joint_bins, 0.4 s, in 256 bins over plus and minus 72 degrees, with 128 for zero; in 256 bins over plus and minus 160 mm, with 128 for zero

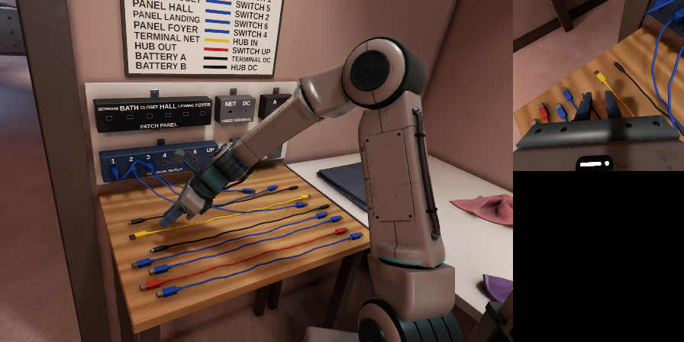R joints 71 26 32 117 53 19 -94, 514 -303 76, 64 2 -76, 3 -100 0, 24. Torso joints 404. Base. Camera 300 335 555, 2 -89 -45, -99 -8 11

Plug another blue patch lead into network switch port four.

135 139 137 129 121 142 102 55 128 128 128 128
